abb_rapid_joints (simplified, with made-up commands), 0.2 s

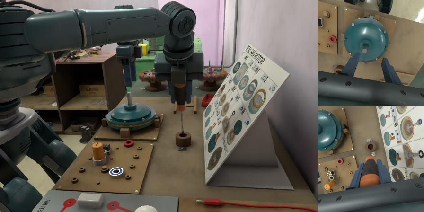R joints 101 30 -99 68 -63 78 -54, 574 -123 163, 0 35 -94, 100 0 0, 29. L joints 98 29 -87 110 99 -94 81, 393 70 157, 0 1 -100, 1 100 1, 54. Torso joints 334. Base. Camera 616 -747 386, -15 92 -36, 99 14 -5
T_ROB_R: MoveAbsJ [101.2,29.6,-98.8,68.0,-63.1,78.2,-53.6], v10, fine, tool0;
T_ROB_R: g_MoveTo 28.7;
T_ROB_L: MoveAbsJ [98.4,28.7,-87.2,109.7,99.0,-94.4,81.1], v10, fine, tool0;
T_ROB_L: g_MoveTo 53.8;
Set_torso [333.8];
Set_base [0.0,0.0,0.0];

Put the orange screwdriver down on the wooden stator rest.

T_ROB_R: MoveAbsJ [100.3,30.3,-98.3,68.1,-62.6,77.5,-54.4], v20, fine, tool0;
T_ROB_R: g_MoveTo 0.5;
T_ROB_L: MoveAbsJ [98.3,28.8,-87.1,109.7,99.0,-94.4,80.9], v10, fine, tool0;
Set_base [0.1,-0.1,0.0];
